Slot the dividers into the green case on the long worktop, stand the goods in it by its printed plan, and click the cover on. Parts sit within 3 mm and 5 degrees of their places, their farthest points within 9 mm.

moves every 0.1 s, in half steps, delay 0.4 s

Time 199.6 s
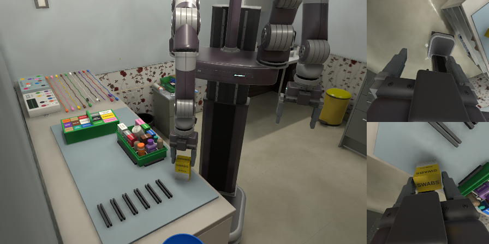C530 R502657446500600500402500522063e503535474 L592604432500600500404500528094e592491474

R498498502500500500497
hold
hold
R500498502498500500497
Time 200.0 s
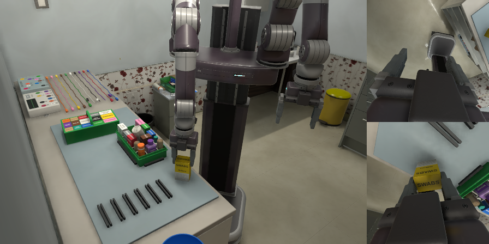C530 R502657446500600500402500522056e503535474 L592604432500600500404500528094e592491474

hold
hold
R500494502
R500488502
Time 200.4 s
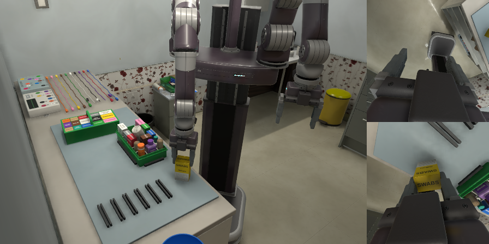C530 R502657446500600500402500522054e503535474 L592604432500600500404500528094e592491474

R500476502
R500458502
R498424504500502500500
R491400511
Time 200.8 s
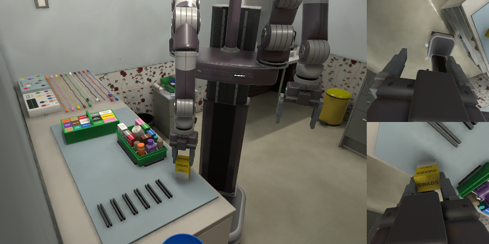C530 R502656446500600500402500522052e503534474 L592604432500600500404500528094e592491474

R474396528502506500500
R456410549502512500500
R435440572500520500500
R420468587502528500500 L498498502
